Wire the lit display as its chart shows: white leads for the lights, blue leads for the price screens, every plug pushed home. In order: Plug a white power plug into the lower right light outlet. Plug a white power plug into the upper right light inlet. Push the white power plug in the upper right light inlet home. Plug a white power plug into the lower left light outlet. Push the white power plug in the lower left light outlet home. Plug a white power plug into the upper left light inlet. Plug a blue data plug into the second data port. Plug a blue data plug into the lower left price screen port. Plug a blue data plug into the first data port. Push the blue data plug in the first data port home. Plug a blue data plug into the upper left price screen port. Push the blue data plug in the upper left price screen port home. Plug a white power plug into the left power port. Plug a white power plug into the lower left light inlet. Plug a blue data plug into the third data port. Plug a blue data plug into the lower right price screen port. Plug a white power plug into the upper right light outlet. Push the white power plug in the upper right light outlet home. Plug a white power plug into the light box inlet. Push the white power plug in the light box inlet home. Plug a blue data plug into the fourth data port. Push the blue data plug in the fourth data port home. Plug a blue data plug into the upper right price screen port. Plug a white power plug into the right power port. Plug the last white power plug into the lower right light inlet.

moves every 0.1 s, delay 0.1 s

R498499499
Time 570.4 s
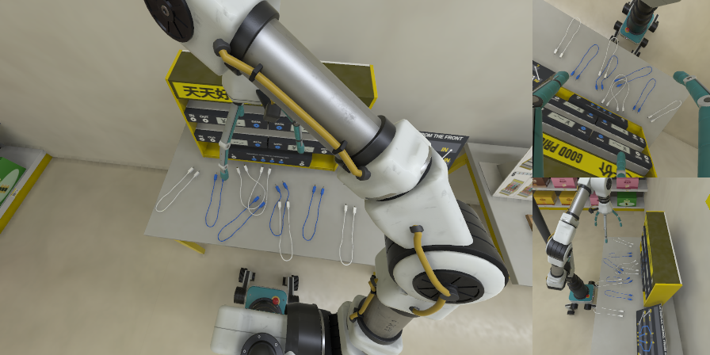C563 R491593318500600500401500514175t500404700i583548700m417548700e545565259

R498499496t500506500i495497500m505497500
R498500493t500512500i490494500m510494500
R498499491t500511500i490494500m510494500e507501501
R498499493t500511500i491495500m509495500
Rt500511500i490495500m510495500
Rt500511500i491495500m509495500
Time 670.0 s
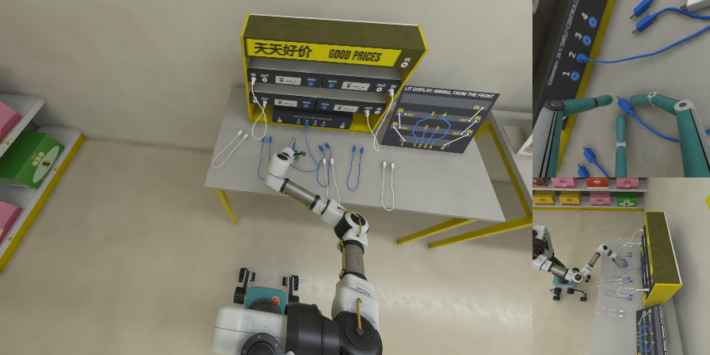C563 R531734412531563571474578443029t500480699i518511699m481511699e574700298

R499503499t500505500i496498500m504498500
Rt500504500i496498500m504498500
R499502499t500505500i496499500m504498500
R499502499t500504500i496499500m504499500
R499502500t500504500i496499500m504499500
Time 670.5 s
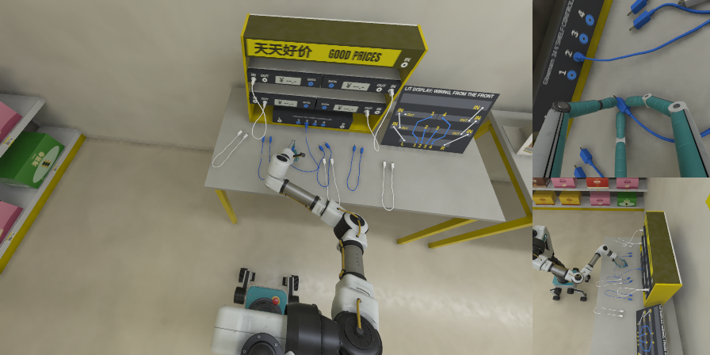C563 R531736412531563572475578443013t500488699i512506699m487506699e574701298

R499502500t500504500i501502500m500502500
Rt500501500i499502500m501502500
Rt500504498i494499498m506498498
Rt500508497i488495497m511495497
Rt500509497i487495496m513495496
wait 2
R500491499t500508497
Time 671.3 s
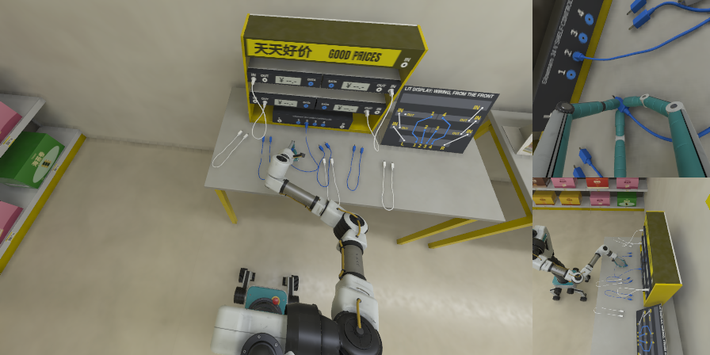C563 R531736412531562572475578443008t500491699i511504699m489504699e574701298

R500483499
R499482499
R498487499
Rt500505498i487495495m513495495
hold
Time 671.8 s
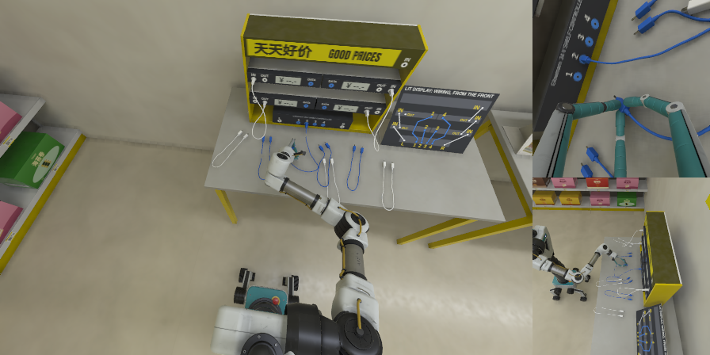C563 R531731412531563572474578443007t500493698i511504699m489504699e574699299

hold
R500490499500500499500t500507498i484494494m516494494
R500480499500499498500t500512495i478491490m522490490
R503467502501495496500i477490490m523490490
R506459506501492495500i476490490m524490490
R512453512502489494500m524490489
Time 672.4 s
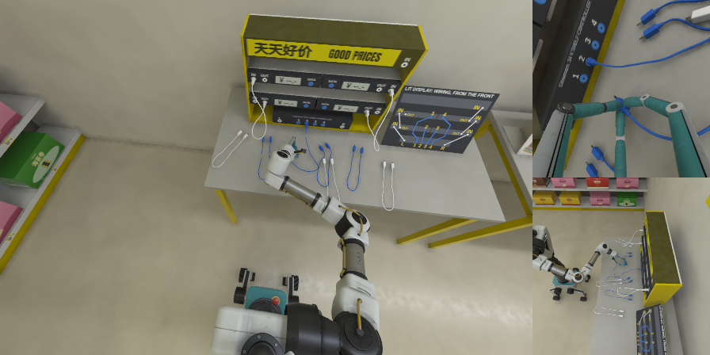C563 R531725413530562573479579442005t500495697i510504699m490504699e576695300

R516451517502489493500
R519450520502489493500t500510497i476490489
R520450523501490493500
R519453527501490494500
R518459532501491495500
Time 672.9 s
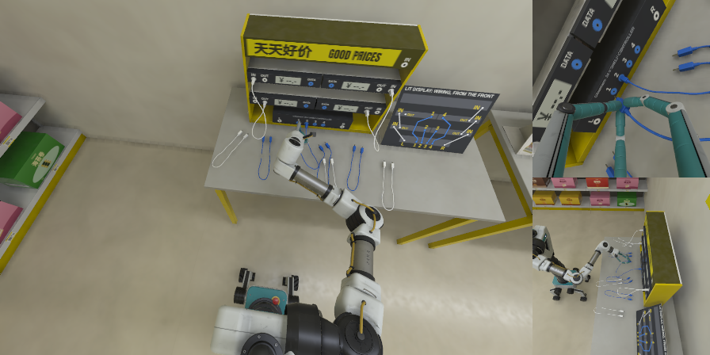C563 R538704421524558578495581442005t500495697i510504699m490504699e583683302

R514471534502492496500i475491489m525491489
R509483534
R505492528501497498500
R502496521501498499500
R501498511
